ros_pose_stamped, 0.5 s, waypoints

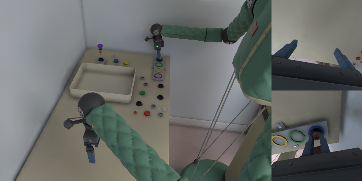R 501 -667 854, -20 0 -98, 0 -100 0, 18. L 716 367 1076, 0 0 -100, 0 -100 0, 110. Base. Camera 542 867 1803, 6 -75 -65, -99 -12 4
right_pose: {position: {x: 0.5010, y: -0.6670, z: 0.8537}, orientation: {x: 0.995, y: -0.001, z: -0.099, w: 0.001}}
right_gripper: {position: 0.0184}
left_pose: {position: {x: 0.7159, y: 0.3671, z: 1.0757}, orientation: {x: 1.000, y: 0.000, z: -0.001, w: 0.000}}
left_gripper: {position: 0.1100}
base: {forward: 0.0000, left: 0.0000, turn_left: 0.000}

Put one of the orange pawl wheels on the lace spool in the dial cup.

right_pose: {position: {x: 0.4984, y: -0.6669, z: 0.8437}, orientation: {x: 0.995, y: -0.001, z: -0.099, w: 0.000}}
right_gripper: {position: 0.0072}
left_pose: {position: {x: 0.7160, y: 0.3672, z: 1.0757}, orientation: {x: 1.000, y: 0.000, z: -0.001, w: 0.000}}
